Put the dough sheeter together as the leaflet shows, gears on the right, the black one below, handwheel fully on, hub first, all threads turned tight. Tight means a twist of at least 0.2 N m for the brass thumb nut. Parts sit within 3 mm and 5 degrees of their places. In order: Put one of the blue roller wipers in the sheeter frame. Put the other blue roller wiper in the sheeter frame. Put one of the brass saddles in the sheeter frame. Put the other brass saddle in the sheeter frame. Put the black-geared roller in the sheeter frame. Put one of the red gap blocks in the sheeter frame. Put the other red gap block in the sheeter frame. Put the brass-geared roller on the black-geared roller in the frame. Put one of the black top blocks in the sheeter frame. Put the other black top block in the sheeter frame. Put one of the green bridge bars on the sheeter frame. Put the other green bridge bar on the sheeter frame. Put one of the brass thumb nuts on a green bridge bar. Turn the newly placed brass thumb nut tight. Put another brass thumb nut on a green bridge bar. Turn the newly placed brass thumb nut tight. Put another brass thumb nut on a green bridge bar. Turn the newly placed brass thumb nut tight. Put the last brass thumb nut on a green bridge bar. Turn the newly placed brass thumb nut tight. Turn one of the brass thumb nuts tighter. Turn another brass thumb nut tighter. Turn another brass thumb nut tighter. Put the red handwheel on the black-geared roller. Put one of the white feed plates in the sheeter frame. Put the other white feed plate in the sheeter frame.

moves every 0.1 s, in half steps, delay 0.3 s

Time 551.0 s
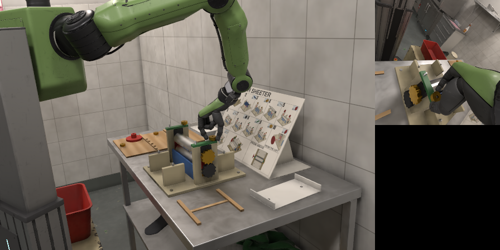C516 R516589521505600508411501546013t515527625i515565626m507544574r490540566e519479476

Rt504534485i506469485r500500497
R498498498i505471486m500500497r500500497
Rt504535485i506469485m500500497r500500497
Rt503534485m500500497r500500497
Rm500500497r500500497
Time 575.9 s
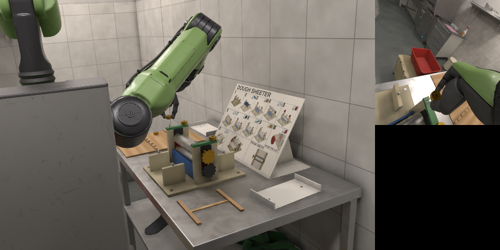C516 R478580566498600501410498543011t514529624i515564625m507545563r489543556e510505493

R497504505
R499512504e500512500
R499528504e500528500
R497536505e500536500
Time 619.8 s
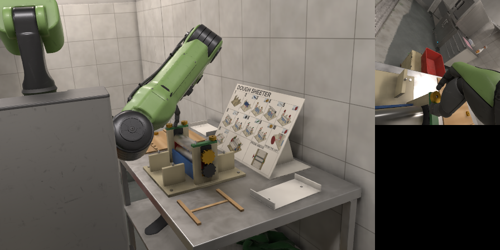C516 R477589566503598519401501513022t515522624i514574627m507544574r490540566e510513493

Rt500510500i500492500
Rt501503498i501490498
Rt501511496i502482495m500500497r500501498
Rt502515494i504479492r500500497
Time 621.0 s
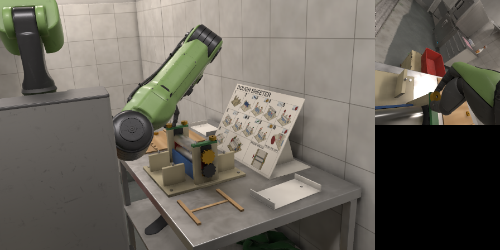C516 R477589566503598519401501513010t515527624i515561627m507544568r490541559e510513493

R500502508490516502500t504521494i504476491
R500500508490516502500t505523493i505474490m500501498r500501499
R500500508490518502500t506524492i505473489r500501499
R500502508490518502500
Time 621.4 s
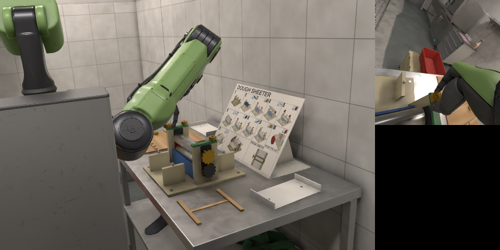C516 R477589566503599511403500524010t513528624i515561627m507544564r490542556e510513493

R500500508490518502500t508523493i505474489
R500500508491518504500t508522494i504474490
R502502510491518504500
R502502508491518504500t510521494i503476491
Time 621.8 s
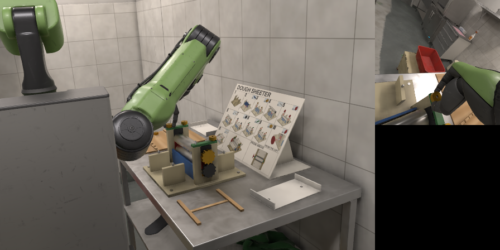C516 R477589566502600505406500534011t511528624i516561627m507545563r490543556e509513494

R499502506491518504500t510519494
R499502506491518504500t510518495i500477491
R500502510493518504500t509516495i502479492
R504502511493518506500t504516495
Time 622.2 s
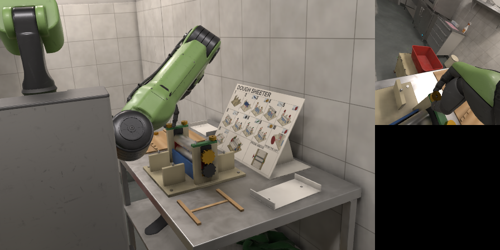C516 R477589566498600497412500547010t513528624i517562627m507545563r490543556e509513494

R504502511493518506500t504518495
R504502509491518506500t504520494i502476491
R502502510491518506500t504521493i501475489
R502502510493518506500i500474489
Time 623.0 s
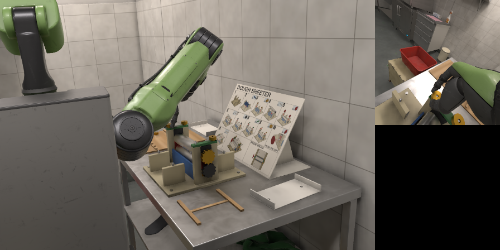C516 R477589566488598486425500566007t515530624i522559627m507545563r490543556e511515494

R515502515t494503499i503484493
R505502503500500500500t492498501i500488495 B500500500
hold
Rt493499501i497488495
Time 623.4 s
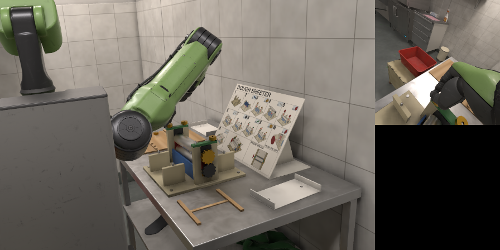C516 R475589566486598485427500568000t524546619i520552625m507545563r490543556e511515494

Ri500486495
hold
R508506510t495500500
Rt495500500i501487495
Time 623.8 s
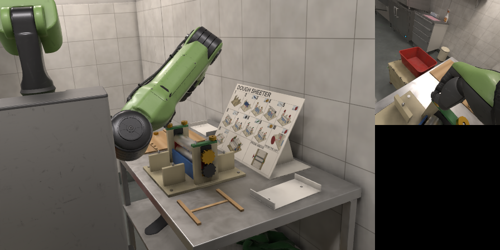C516 R475589565486598484427501568000t522545620i517552625m507545563r490543556e511514494

Rt495499500i501488496
R510506510t495498500i501490496
R515504515502502500500t495491501i500500498m500499503r500499503
R518504517t494481503i497517502m500499506r500499506
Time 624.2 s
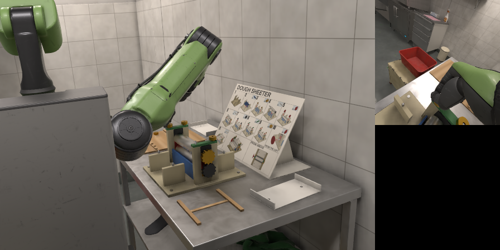C516 R475589565486598484427501568000t522545620i517551625m507545563r490543556e511514494

R518504517t494476503i497524501m500498508r500498509
Rt491475504i498521500m500498505r500498507
Rt488476504i499510499m500499504r500499505
Rt492490502i500502500
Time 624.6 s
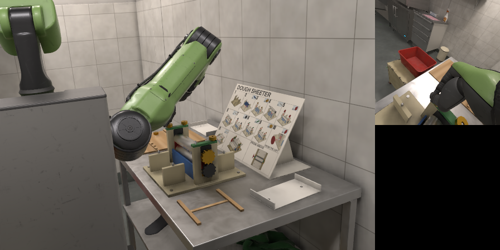C516 R476588566486598485427500569002t526538620i515565627m507544569r490541562e511515494

Rt499500501i500498500m499501503
R494498501t501505500
Rt502506500
hold
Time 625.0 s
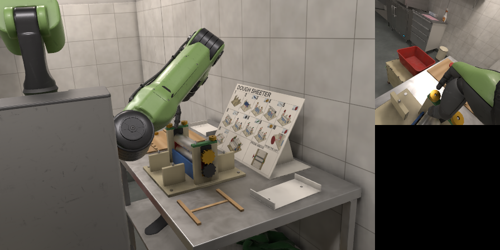C516 R478589567486598485427500569028t513516624i515574626m507543573r490540566e511515494

hold
hold
R499502504
hold
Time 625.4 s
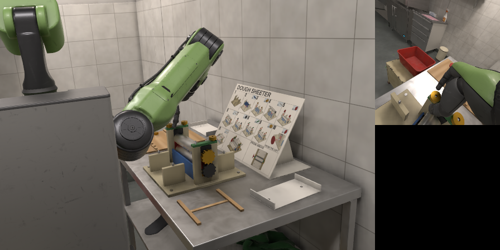C516 R477589567486598485427500569022t515521624i515573626m506543574r490540566e511515494

hold
hold
hold
R497502503507490496500
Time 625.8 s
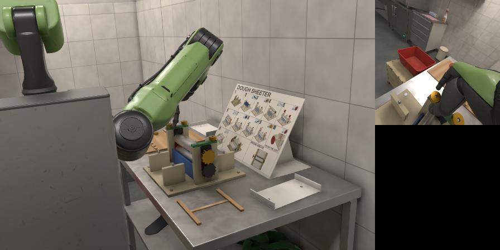C516 R477589567486598485427500569022t515522624i515573626m506543574r490540566e511515494

R496502501513478493500
R498502498514472491500
R498502498514472491500
R496502501515474493500
R496502501517474492500
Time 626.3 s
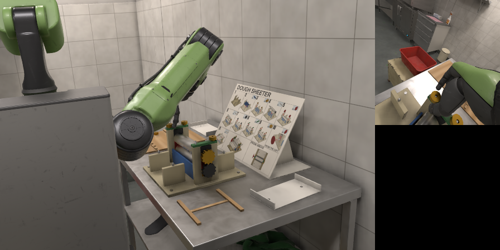C516 R477589567490599489422499563022t515522624i515573626m506543574r490540566e511515494

R496502501517472492500
R496502501515472493500
R497502503515474493500
R497502503515474493500
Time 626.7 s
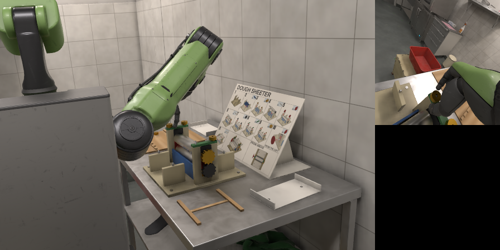C516 R477589567497600500411497545022t515522624i515573626m506543574r490540566e511514493

R497502503515472493500
R497502503515474493500
R497502503509484496500
hold
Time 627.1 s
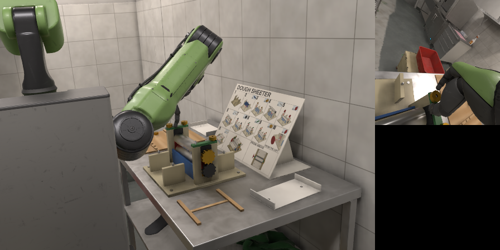C516 R477589567502599513403499523022t515522624i515573626m506543574r490540566e510513493

hold
hold
hold
Rt500507500i500489500
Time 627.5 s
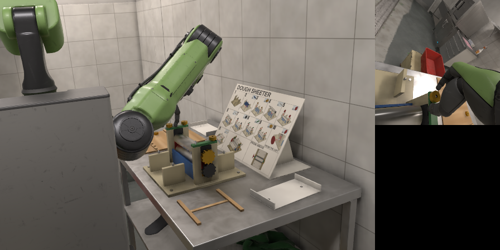C516 R477589567503598519401501513022t515522624i515573626m506543574r490540566e510513493

Rt500511500i501486500
Rt500511500i500492500
Rt500501499i500495498
R497502505t502514495i503482493m500500498r500500498
Rt503526490i506471487m500500497r500500497
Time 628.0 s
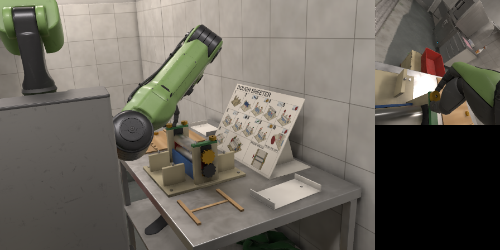C516 R477589567503598519401500513011t515527625i515564627m506543574r490540566e510513493

Rt504534486i507466483r500500497
Rt504534485m500500497r500500497
Rt505535485i507466483m500500497r500500497
Rm500500497r500500497
Rt505534485m500500497r500500497
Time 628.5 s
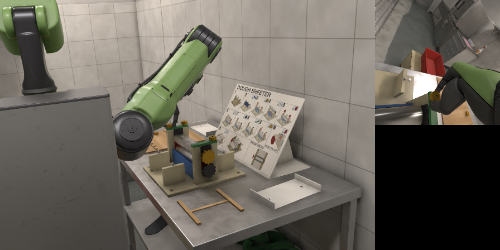C516 R477589567503598519401501513009t514529624i515561625m506544572r490541563e510513493

hold
Rm500500497r500501497
hold
R497500505498502500500m500500497r500501498
R497500505494508501500
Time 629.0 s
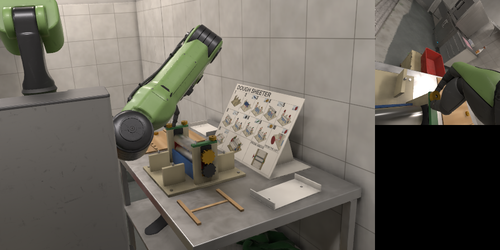C516 R477589567503598519401500513009t514529624i515562625m506544567r490541559e510513493

R497500507492512502500t506534485m500501498r500501499
R497500507490516502500
R497500507488516502500
R497500507488516502500
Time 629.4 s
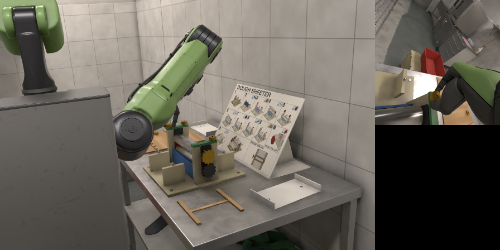C516 R477589567503598517401500515009t514529624i515562625m506544564r490542557e510513493

R498500509490518502500
R498500509490518502500
R500500508490516502500t510533486i506467484m500500499r500501500
R500500508491516504500
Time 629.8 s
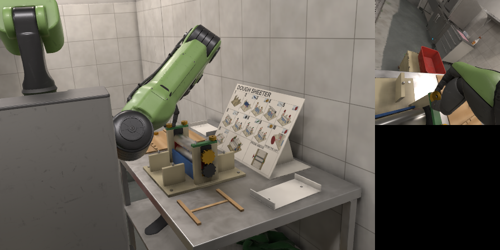C516 R477589567503600508404500528009t511529624i516562625m506545563r490543556e509513494

R499500506491518504500
R497500503491516504500t509532486i506469485
R496500501491516504500
R496500501491516506500
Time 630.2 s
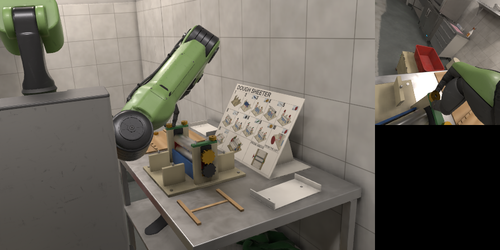C516 R477589567501600502408500539009t513529624i515561625m506545563r490543556e509513494

R496500501491516506500t511531487
R497500503491516504500
R497500503491518504500
R496500501491518506500t512530487i505470486
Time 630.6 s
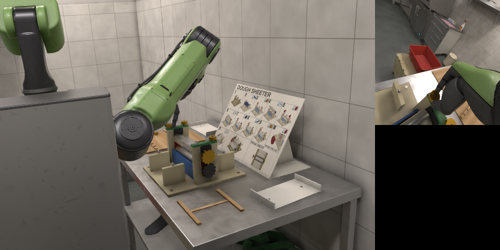C516 R477589568497600496413500550008t511530623i516561625m506545562r490543556e509514494

R498502500491516506500
R498502500491516506500
R496502501491516506500t514529488
R496500501495510505500i505471486
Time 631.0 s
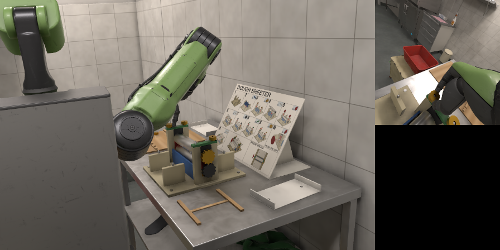C516 R478589568492599490421500561008t510530623i516560625m506545562r490543556e510514494

Rt515529488
R494502499t516528488i505471487
Ri505472487
R496500501500500500500
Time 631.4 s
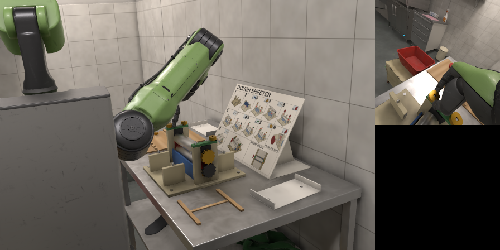C516 R478589568486598486427499569007t510531623i515561625m506545562r490543556e511515494

hold
hold
Rt516528488i504471486
Rt514524491i503474489
Rt506510497i501489496
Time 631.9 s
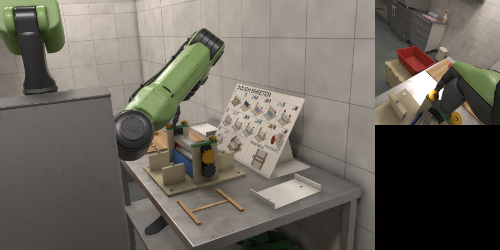C516 R478589568486598487427499569007t511531623i518561626m506545562r490543556e512515494

R491500498498500498500t500499500i502501500
Rt500498500i502502500
Rt502498500i501503500
Rt503497500i501503500
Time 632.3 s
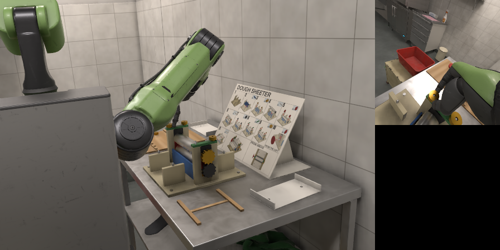C516 R478589568486598487427499568008t510530623i516562626m506545562r490543556e512515494

Rt504493501i499508500m500499504r500498504
Rt505493501i499506500m500499506r500499505
Rt503496501i498504500m500500506r500499505
Rt502500501m500500506r500499505
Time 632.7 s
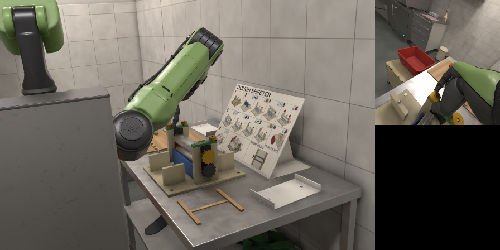C516 R477589567487598486427500568015t511526623i518566626m506545562r490543556e511515494

Rm500500506r500499504
Rm500499504r500499504
Rt500501500m500500502r500499502
Rm500500501
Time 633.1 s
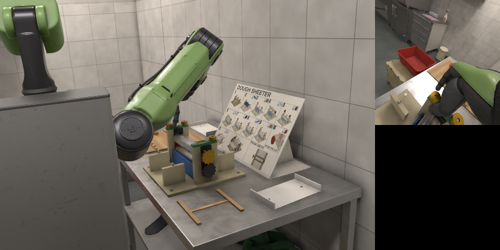C516 R477589567487598486427500568021t515521625i516571626m506544571r490541564e511515494

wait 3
R498502502505490497500
R498502500513478493500
R498502498515472493500
R496504499514472491500
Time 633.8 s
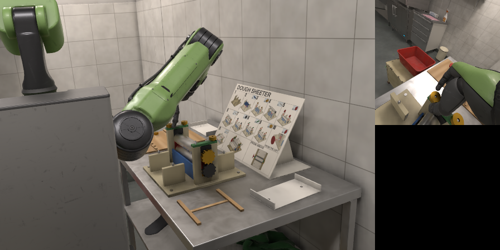C516 R477589567487598486427500568020t515522625i516571626m506543574r490540566e511515494

R496504499514474491500
R496504501515474493500
R498502500515474493500
R498502500515472493500
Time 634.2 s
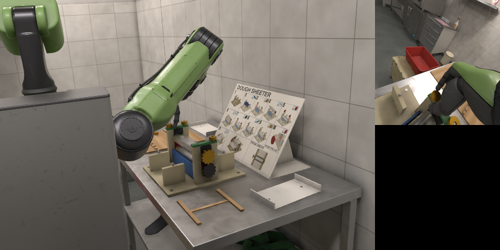C516 R477589567495600496414498551020t515522625i516571626m506543574r490540566e510514494

R496502501515472493500
R494502501515474493500
R497500503515474493500
R497500503513474493500
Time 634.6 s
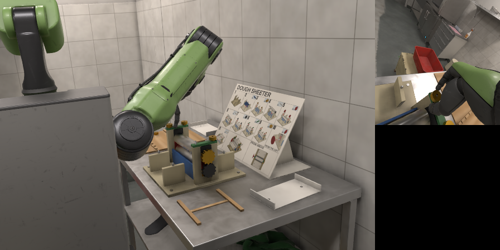C516 R478589566500600505406498535020t515522625i516571626m506543574r490540566e510514493

R497502503507484496500
hold
hold
hold
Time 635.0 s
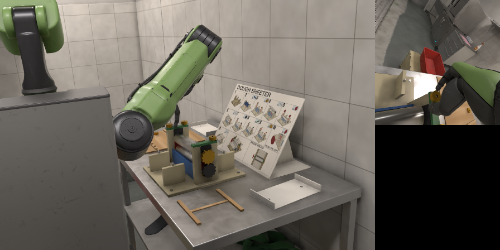C516 R477589566503599517401500515020t515522625i516571626m506543574r490540566e510513493

hold
R497502505500500500500t500506500i499495500
Rt500513500i500487500
Rt501510498i501491498
Rt502521493i503480493m500500497r500500497
Rt504533486i506471486
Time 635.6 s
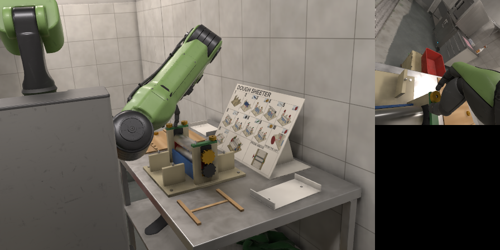C516 R477589566503598518401501513016t515525625i515569626m506543574r490540566e510513493

Ri505472487m500500497r500500497
Rt503526490i504477491m500500497r500500497
Rt504529488i505474489m500500497
Rt505533485i506471486m500500497r500500497
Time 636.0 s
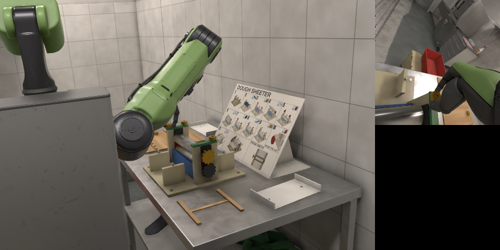C516 R477589566503598518401501513009t515529624i515563625m506544572r490540564e510513493

Rt505534485i506470485m500500497r500501497
Rm500500497
R497500505498502500500m500500497r500501498
R495500505492514502500m500500497r500501498
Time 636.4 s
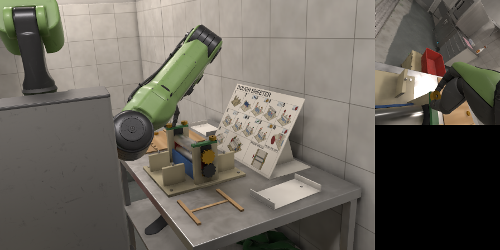C516 R477589566503598518401501513009t514530624i515563625m507544567r490541559e510513493

R493498508486526503500t505531487i505473488m500501498
R495498507486526503500t506534485i505470486r500501499
R495498507489520504500m500501499e499498504
R495500507491518504500t508535484
